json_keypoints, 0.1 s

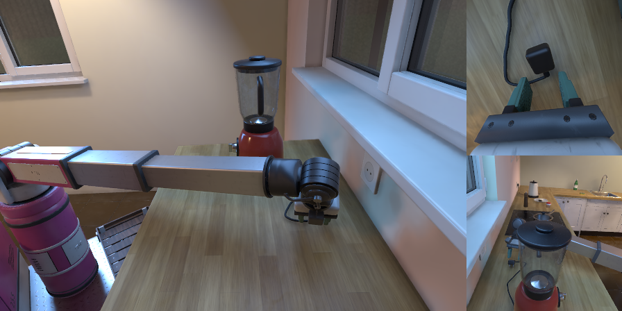R 569 -900 32, 36 29 -89, 64 -76 1, 48. Camera 120 -1216 490, 50 73 -46, 81 -59 -6
{"arm": {"points": [525.8, -933.8, 138.9, 546.8, -873.4, 31.8, 590.9, -925.7, 32.7]}}

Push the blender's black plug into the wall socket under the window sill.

{"arm": {"points": [511.3, -944.7, 128.3, 545.7, -873.1, 32.0, 589.7, -925.6, 33.1]}}
